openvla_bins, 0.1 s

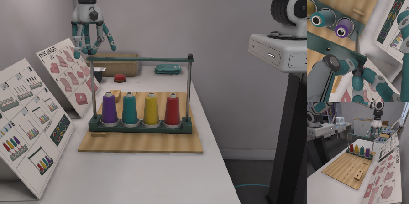R -214 -177 971, -1 94 34, -86 -19 48, 12, tips 0 -14 146, 89 -29 145, 8 11 146, -8 11 146, -90 -29 145. Base. Camera 471, 1 -94 -35

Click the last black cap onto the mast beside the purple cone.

127 123 126 128 128 128 0 128 128 128 128 128 128 128 128 128 128 128 128 128 128 128 128 128 128
